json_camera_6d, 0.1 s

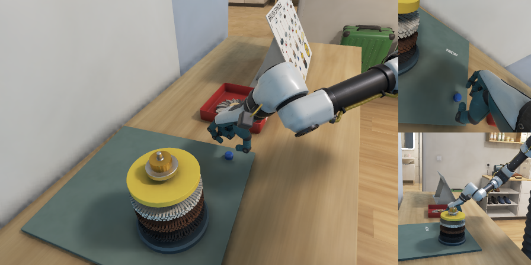R 77 37 637, 7 78 62, -79 -34 51, 23, tips 16 20 106, 17 73 108, 6 43 74, -10 40 66, -21 39 60. Base. Camera 1250, -6 -78 -62
{"arm": {"position": [0.077, 0.037, 0.637], "rotation": [-0.612, 0.524, -0.592, -0.788, -0.340, 0.514], "gripper": 0.023, "thumb": [0.016, 0.020, 0.106], "index": [0.017, 0.073, 0.108], "middle": [0.006, 0.043, 0.074], "ring": [-0.010, 0.040, 0.066], "little": [-0.021, 0.039, 0.060]}, "base": [0.000, 0.000, 0.000]}

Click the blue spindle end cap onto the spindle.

{"arm": {"position": [0.080, 0.038, 0.641], "rotation": [-0.606, 0.527, -0.596, -0.793, -0.336, 0.509], "gripper": 0.023, "thumb": [0.016, 0.020, 0.106], "index": [0.017, 0.073, 0.108], "middle": [0.006, 0.043, 0.073], "ring": [-0.010, 0.041, 0.066], "little": [-0.021, 0.039, 0.060]}, "base": [0.000, 0.000, 0.000]}
